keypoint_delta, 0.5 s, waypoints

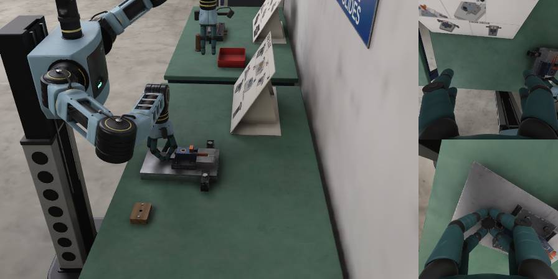R -167 792 1123, 0 100 0, 92 0 40, 2, tips 19 -8 132, 19 10 132, -19 9 132, -19 -8 132. L -10 537 1454, 0 100 0, -2 0 -100, 112, tips 19 66 131, 19 -66 131, -19 -66 131, -19 66 131. Base. Camera 847, -1 55 84, 100 1 0

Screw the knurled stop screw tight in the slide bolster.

R500501500506500520494499481t500530478i500458465m500459464r500541464 L500500499 B500500500
